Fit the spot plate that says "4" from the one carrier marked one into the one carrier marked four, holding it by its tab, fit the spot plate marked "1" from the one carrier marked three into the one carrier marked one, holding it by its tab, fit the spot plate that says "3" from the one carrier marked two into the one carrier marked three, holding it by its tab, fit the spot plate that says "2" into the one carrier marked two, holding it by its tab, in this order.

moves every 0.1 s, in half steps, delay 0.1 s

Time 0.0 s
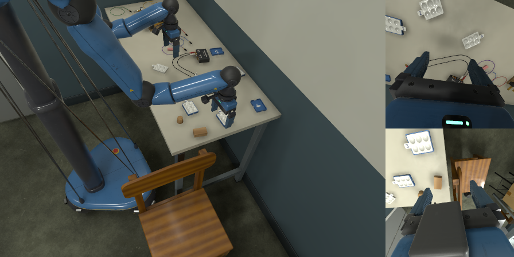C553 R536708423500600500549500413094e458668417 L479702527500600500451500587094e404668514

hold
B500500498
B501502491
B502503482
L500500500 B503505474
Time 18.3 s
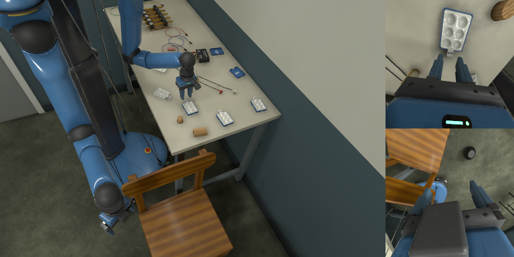C553 R441737324500600500443500418094e402696391 L499741484500600500409500458032e430702518

L502532501
L500526500
L500518500
L500508500
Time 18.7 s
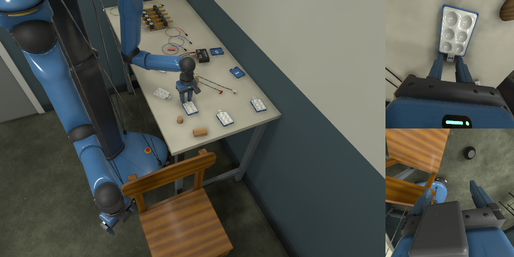C553 R442737324500600500443500418094e402696391 L499747484500600500409500458032e429702519

hold
hold
L500500500500500500468
hold
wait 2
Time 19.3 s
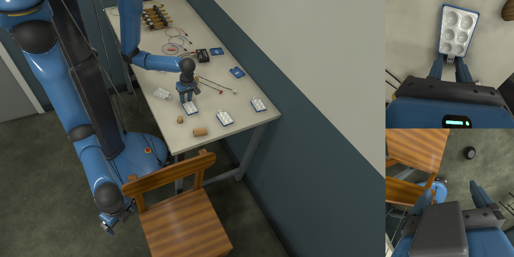C553 R442737324500600500443500418094e402696391 L499748484500600500409500458032e429702519

hold
hold
hold
hold
L500486500
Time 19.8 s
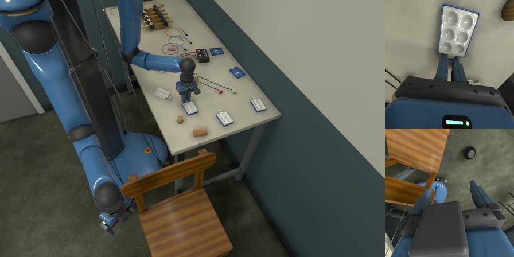C553 R442737324500600500443500418094e402696391 L499748484500600500409500458014e429702519

L500470500
L500460500
L500460500
L500474500
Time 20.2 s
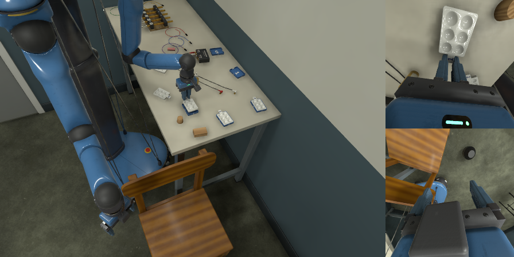C553 R442737324500600500443500418094e402696391 L499740484500600500409500458014e430702518

hold
hold
hold
L520498513498500499500
L542494528
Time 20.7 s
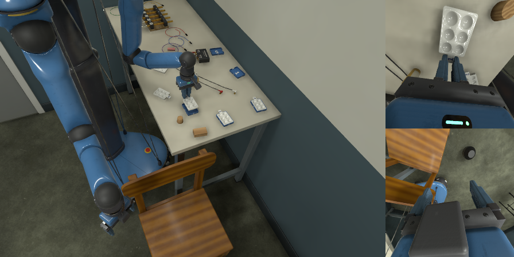C553 R442737324500600500443500418094e402696391 L499739484500600500409500458014e431702518

L562492541499498497500
L576492553501496496500
L581492559501494496500
L581492563501494496500
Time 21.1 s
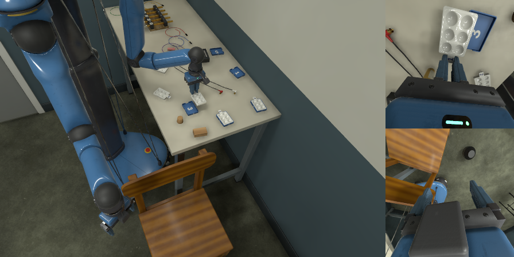C553 R441737324500600500443500418094e402696391 L512738492501600499410501456014e438704513

L578494566501496496500
L576496567501496498500
L574496569502494501500
L572496572502494501500
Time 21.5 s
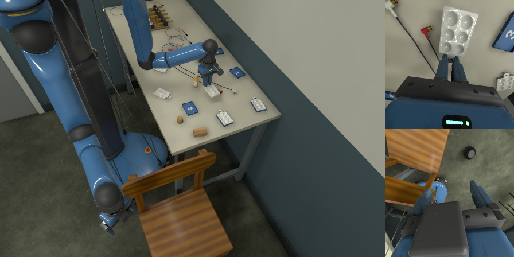C553 R441737324500600500443500418094e402696391 L531737509503600499412502452014e456703511

L568498574501496503500
L566500575501496503500
L564500576502496501500
L563502578502496501500
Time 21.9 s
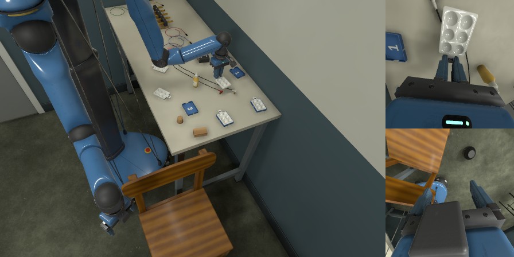C553 R442737324500600500443500418094e402696391 L547737525500600499414500449014e472700515

L559502578500494500500
L554502574
L543502562501498498500
L529502543
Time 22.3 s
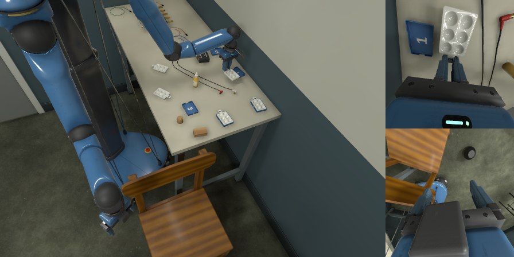C553 R442737324500600500443500418094e402696391 L559738542499600499416499446014e485694522

L514500522
hold
hold
hold
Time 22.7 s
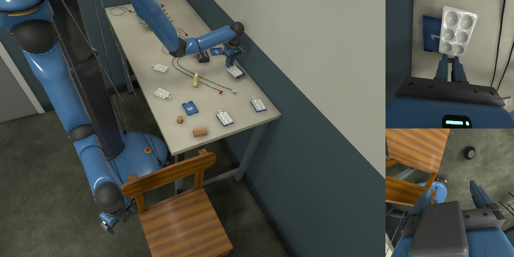C553 R442737324500600500443500418094e402696391 L562738546500600500416500446014e487693523

L500500500
hold
hold
hold
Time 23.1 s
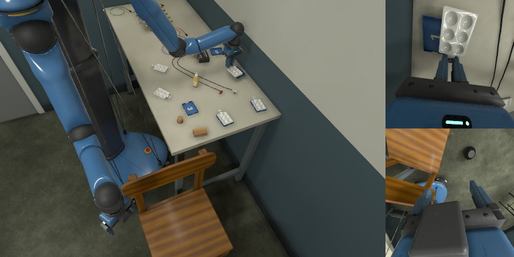C553 R442737324500600500443500418094e402696391 L562738546500600500416500446014e487693523

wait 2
L509502516
L521506533
L528516540498498499500
L528524540
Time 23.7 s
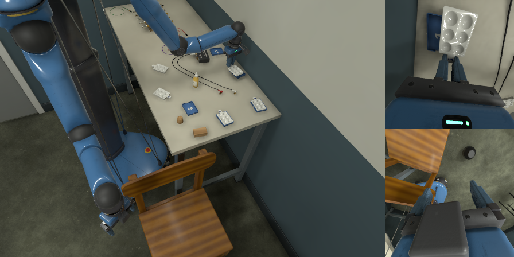C553 R441737324500600500443500418094e402696391 L565739551500600500416499446014e491690526

L517526528
L505522511501500498500
L500516500
L498512499
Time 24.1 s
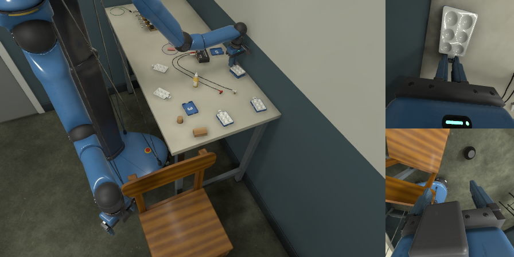C553 R442737325500600500443500418094e402696391 L568745556500600499416500445014e493688528

L500512500
L500512500
hold
hold
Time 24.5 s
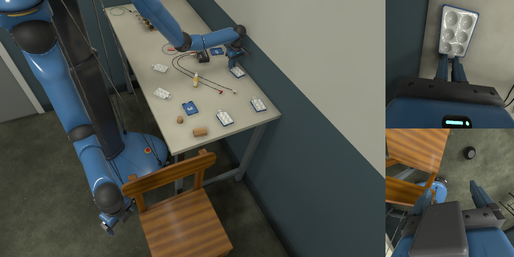C553 R442737324500600500443500418094e402696391 L568748556500600500416500445014e493688528

hold
L500500500500500500518
hold
hold
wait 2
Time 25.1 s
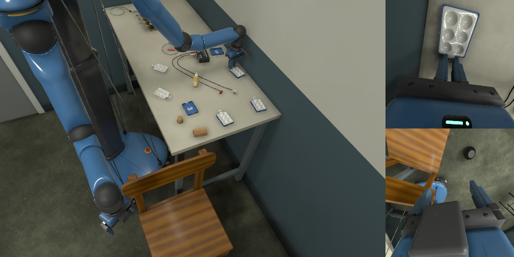C553 R441737324500600500443500418094e402696391 L568748556500600500416500445018e493688528

hold
hold
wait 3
L500482500
L498462496
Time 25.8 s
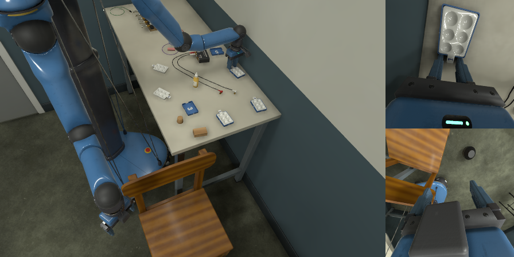C553 R442737324500600500443500418094e402696391 L568747556500600500416500445032e493688528

L492448473
L483448446
L477464422500502500500
L474484409500504500500
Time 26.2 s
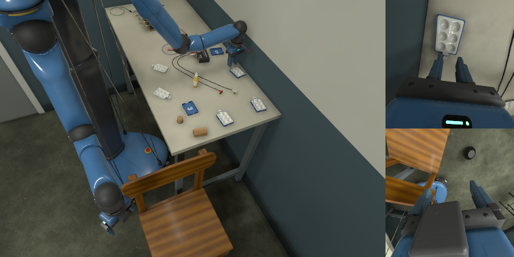C553 R442737324500600500443500418094e402696391 L566737548501600500416501445032e489692523

L472498402499504502500
L473504400499504502500
L473506400499504502500
L472504402499504502500
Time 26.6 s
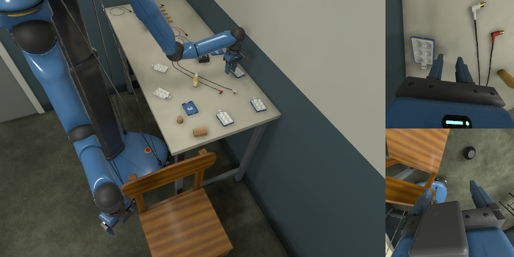C553 R442737324500600500443500418094e402696391 L560736526500600500414500448032e482696515

L472504402500504500500
L472504402500504500500
L472504402499506502500
L472504402
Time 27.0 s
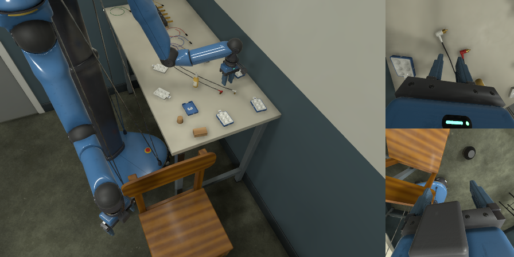C553 R442737324500600500443500418094e402696391 L554737507500600501413501450032e477698509

L472502402498504499500
L472502402498504499500
L472504405499504502500
L474504409
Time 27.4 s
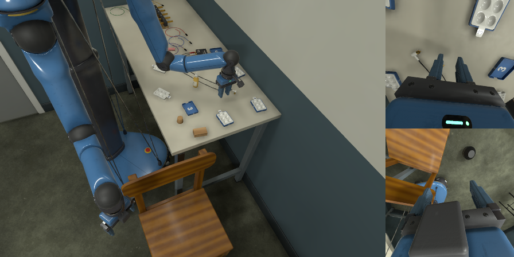C553 R442737324500600500443500418094e402696391 L547738482500600500411500454032e473699502

L481502427498502499500
L485502450
L492500476
L497500493
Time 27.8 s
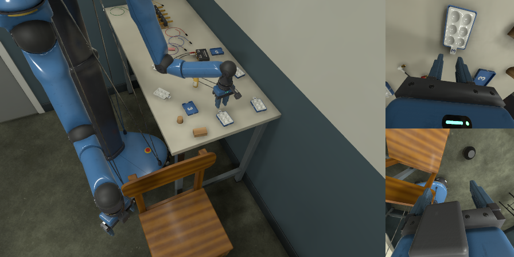C553 R442737324500600500443500418094e402696391 L543738468501600500411501455032e472699499

hold
hold
L499514502
L499530502
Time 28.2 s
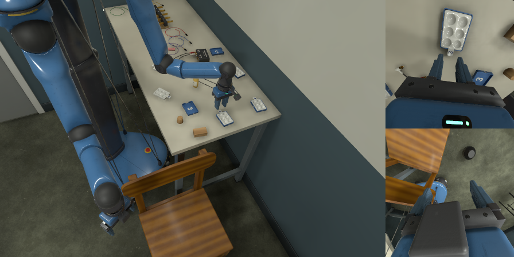C553 R442737324500600500443500418094e402696391 L543739467501600500411500455032e472699499

L500534500
L500530500
L500522500
L500514500
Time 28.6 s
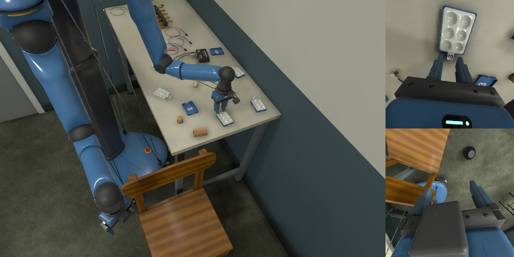C553 R442737324500600500443500418094e402696391 L543746467500600500411500455032e470700500

L500506500
L500502500
hold
L500500500500500500468
hold
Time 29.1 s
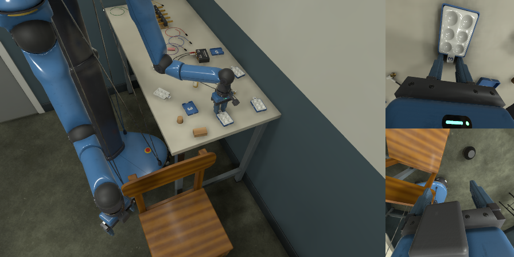C553 R442737324500600500443500418094e402696391 L543748467500600500411500455032e470700500

hold
hold
hold
hold
hold
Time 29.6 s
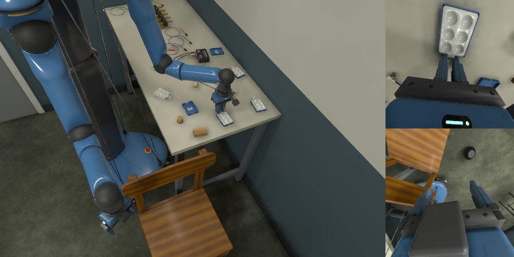C553 R442737324500600500443500418094e402696391 L543748467500600500411500455014e470700500

hold
L499484502
L499470502
L500460500
L500460500
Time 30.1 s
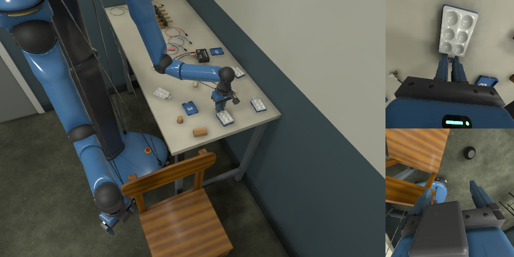C553 R442737324500600500443500418094e402696391 L543743468501600500411500455014e471699499

L500474500
hold
L500498500
hold
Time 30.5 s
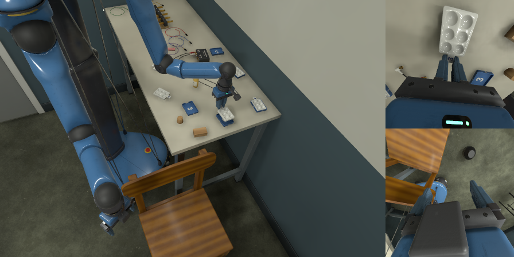C553 R442737324500600500443500418094e402696391 L543739468500600500411500455014e472699499

L496498502
L478494512500502500500
L455488525
L433486540498502496500
L417490548496502495500
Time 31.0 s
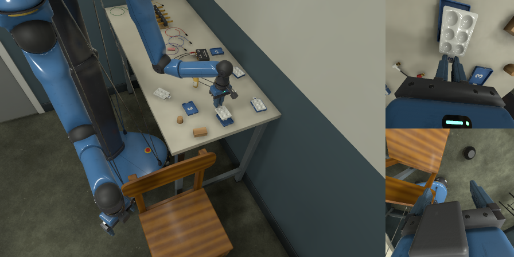C553 R442737324500600500443500418094e402696391 L536737471501600500410501456014e463702503

L411496551499502497500
L413502548
L431508538501502503500
L452510528
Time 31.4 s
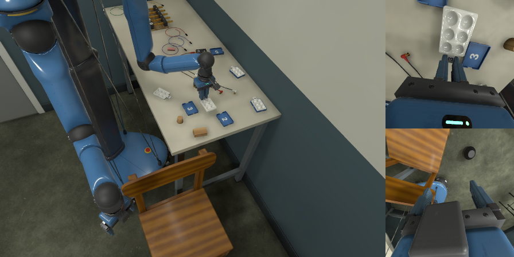C553 R441737324500600500443500418094e402696391 L517737482503600499410502457014e444704511

L476506515
L492500504502500501500
hold
L501500498
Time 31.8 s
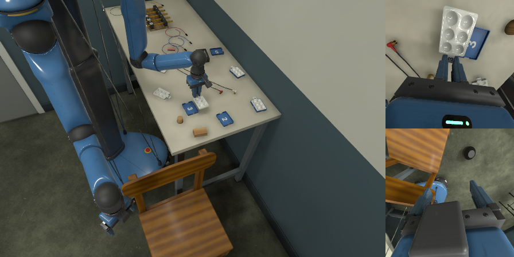C553 R442737324500600500443500418094e402696391 L513738485502600499409501458014e440704513

hold
hold
hold
hold
L478502500
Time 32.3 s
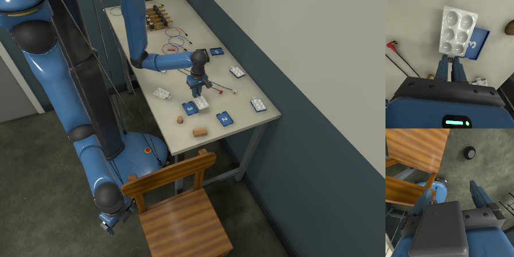C553 R442737324500600500443500418094e402696391 L513738485502600499409501458014e441704512

L456506497
L443512496499500502500
L440520496501500503500
L459526497
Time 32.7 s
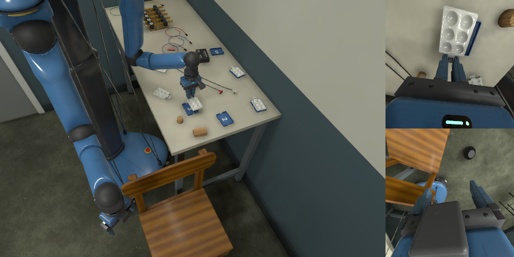C553 R441737324500600500443500418094e402696391 L501741484501600500409501458014e431702517

L484526499
L497520501499498502500
L500516500
L500514500
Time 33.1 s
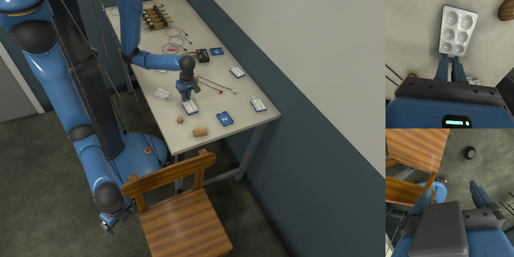C553 R442737324500600500443500418094e402696391 L499746484500600500410500457014e429702519

L500510500
L500506500
hold
hold
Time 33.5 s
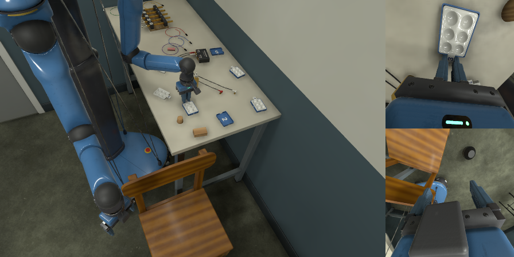C553 R441737324500600500443500418094e402696391 L499748484500600500410500457014e429702519

L500500500500500500518
hold
hold
hold
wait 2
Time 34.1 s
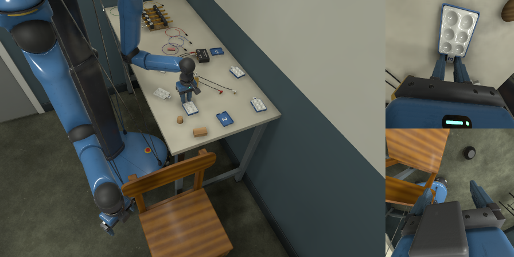C553 R441737324500600500443500418094e402696391 L499748484500600500410500457032e429702519

hold
hold
L497480501
L494460501500506500500
L489462502500530500500
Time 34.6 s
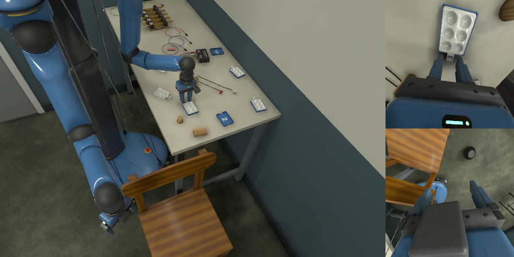C553 R442737324500600500443500418094e402696391 L499743484500600500409500459032e429702519

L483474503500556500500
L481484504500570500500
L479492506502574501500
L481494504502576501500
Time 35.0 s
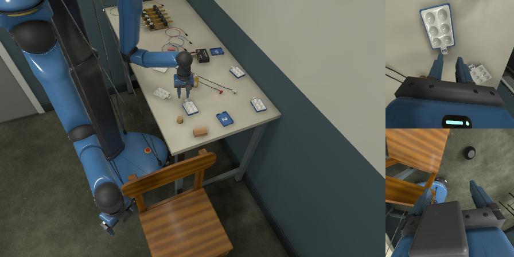C553 R441737324500600500443500418094e402696391 L495739485500600500400500507032e426701521

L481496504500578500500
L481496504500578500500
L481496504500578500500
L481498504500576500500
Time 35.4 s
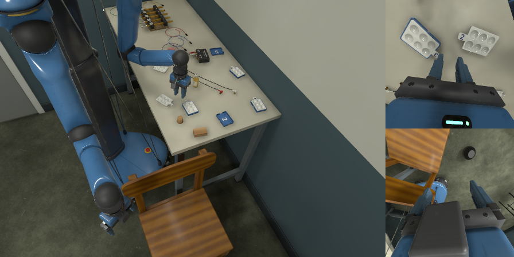C553 R442737324500600500443500418094e402696391 L491738485500600500417500556032e424700522

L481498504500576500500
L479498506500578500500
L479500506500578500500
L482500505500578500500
